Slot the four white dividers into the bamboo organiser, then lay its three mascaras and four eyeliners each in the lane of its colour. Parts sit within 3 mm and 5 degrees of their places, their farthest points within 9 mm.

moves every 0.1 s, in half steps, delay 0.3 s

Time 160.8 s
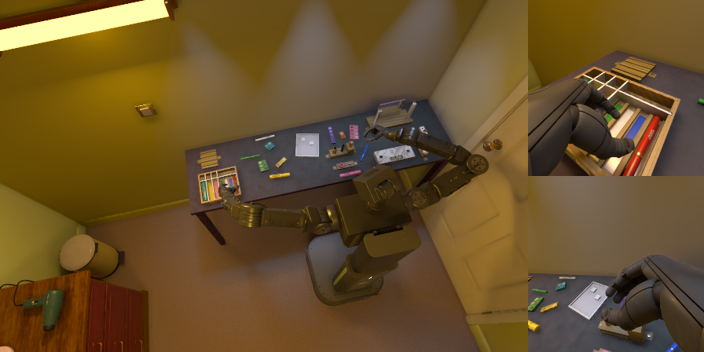C562 R603830476420558484481500598014t513526604i520552605m505552606r491533556l482533550e707817422 L424881440530575559589500454018t513482605i513439605m505464562r491466555l482467550e463795364

L639504544502574492500
L639504546502574492500
L637504546502570492500
L629508544502564494500
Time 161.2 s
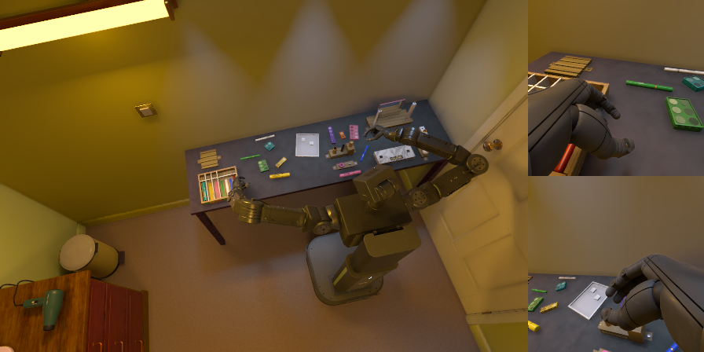C562 R603830476420558484481500598014t513526604i520552605m505552606r491533556l482533550e707817422 L450881449555573541559501419018t513482605i513439605m505464562r491466555l482467550e464794373

L607508536502552494500
L576508523502536496500
L544506513500522498500
L522502504500510498500
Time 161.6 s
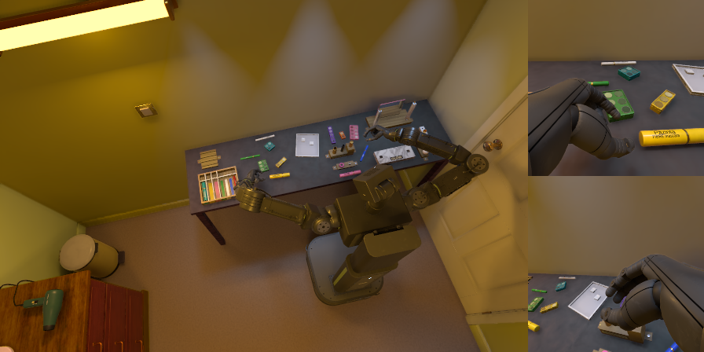C562 R603830476420558484481500598014t513526604i520552605m505552606r491533556l482533550e707817422 L469882455568571520528500404018t513482605i513439605m505464562r491466555l482467550e465795382

hold
hold
hold
hold
